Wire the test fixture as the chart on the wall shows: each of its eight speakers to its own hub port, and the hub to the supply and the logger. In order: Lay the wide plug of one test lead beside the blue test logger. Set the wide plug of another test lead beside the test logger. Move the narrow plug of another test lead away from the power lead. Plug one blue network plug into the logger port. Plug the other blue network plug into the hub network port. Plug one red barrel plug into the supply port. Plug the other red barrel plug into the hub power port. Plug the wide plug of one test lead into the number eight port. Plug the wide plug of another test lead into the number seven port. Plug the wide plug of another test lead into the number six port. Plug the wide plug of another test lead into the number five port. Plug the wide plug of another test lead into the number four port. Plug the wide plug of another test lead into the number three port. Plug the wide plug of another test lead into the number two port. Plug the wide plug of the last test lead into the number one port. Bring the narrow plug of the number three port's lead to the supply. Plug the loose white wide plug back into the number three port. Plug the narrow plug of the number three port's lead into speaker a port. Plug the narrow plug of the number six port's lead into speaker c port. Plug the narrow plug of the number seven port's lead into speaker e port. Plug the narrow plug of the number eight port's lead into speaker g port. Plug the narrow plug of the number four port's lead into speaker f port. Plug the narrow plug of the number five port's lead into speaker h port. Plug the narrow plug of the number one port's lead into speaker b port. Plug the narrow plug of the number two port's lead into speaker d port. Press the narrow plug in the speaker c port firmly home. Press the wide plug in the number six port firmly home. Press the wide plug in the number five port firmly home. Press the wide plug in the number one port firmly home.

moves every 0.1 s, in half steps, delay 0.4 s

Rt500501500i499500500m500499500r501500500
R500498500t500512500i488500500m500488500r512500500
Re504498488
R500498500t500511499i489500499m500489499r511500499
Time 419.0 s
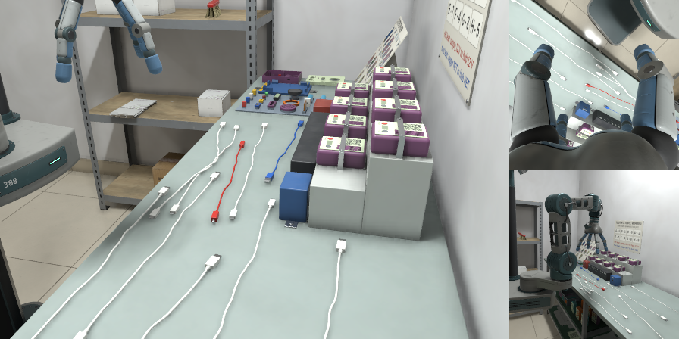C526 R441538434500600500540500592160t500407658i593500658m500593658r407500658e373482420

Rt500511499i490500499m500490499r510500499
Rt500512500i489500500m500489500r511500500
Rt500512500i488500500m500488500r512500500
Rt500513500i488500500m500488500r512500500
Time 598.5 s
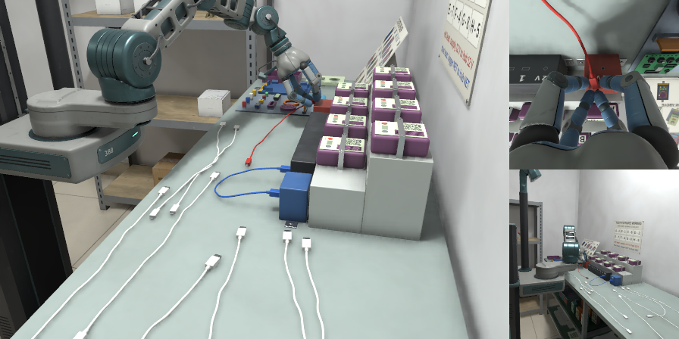C526 R544596571557581486573459555016t500475658i526500658m500510657r491500658e464518534

Rt500506500i495500500r503500499
Rt500506500i495500500
Rt500506497i492500496m500489494r512500494
Rt500514491i478500487m500475483r526500483
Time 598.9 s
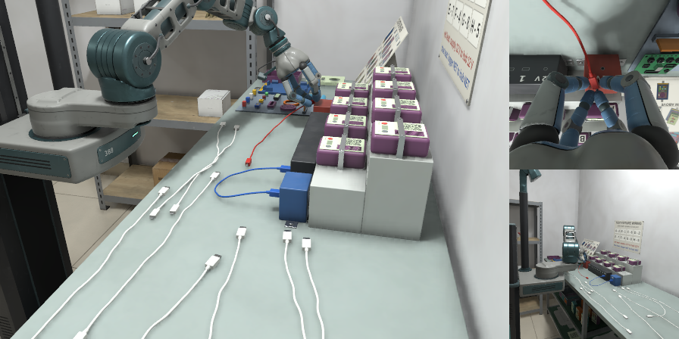C526 R544596571557581486573458555015t500477658i525500658m500511658r491500658e464518534

Rt500522485i466500476m500463471r538500470
Rt500523485i464500475m500461468r540500467
R495498502t500521487
R489494503m500462469
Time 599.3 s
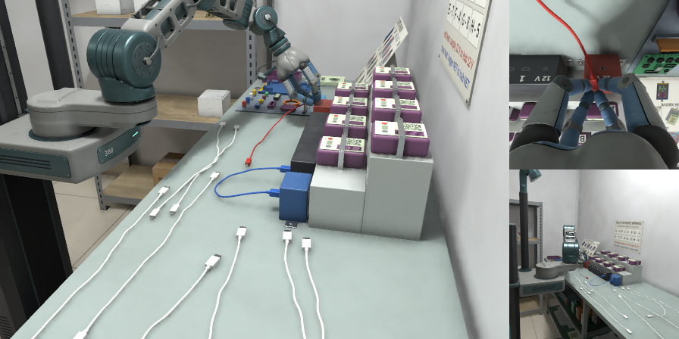C526 R544596571557581486573458555008t500483657i521500657m500510659r491500659e464518534

R483492503
R480492503
R478494504
R482496504
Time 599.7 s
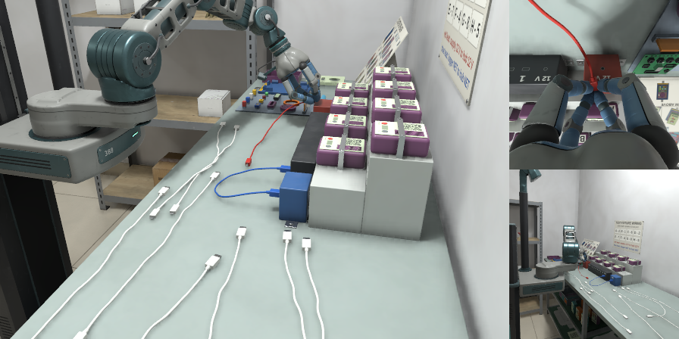C526 R544595571557581486573458555004t500486655i519500656m500509658r492500658e464518534

R487498503
R493498501
hold
hold
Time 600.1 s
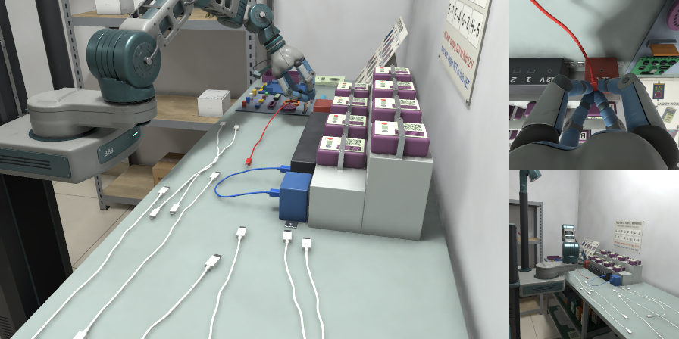C526 R540594572557581486573458555004t500486655i519500656m500509658r492500658e462516533

hold
Rt500519489m500485490r516500489
Rm500507500r493500500
Ri465500475
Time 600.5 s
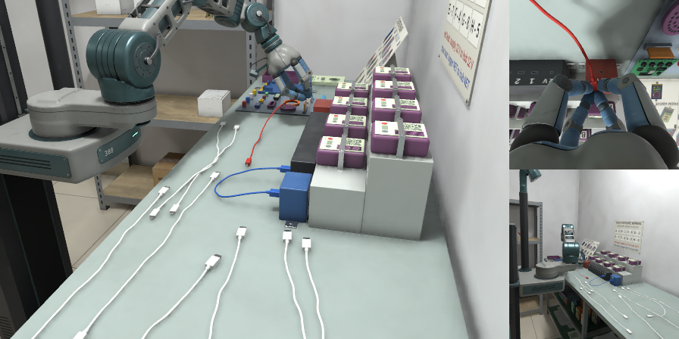C526 R538594573557581486573458555004t500486655i519500656m500509658r492500658e461516534

Rm500516506r484500506
Rm500516505r484500505
Rm500516505r484500505
Rt500517491i469500480m500516504r483500504
Rm500517503r483500503
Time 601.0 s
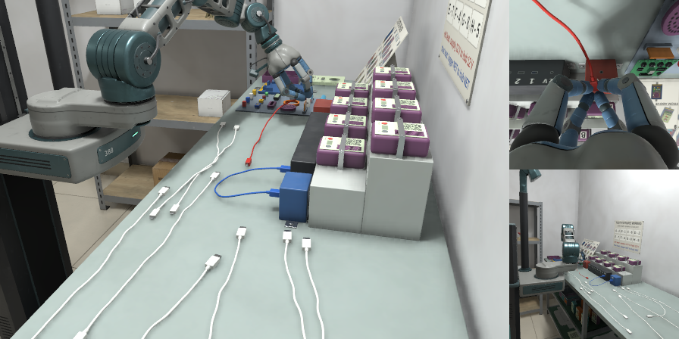C526 R538594573557581486573458555010t500486655i519500656m500515658r486500658e461516534

Rm500517502r483500502
Rm500517501r483500501
Rm500517500r483500500
hold
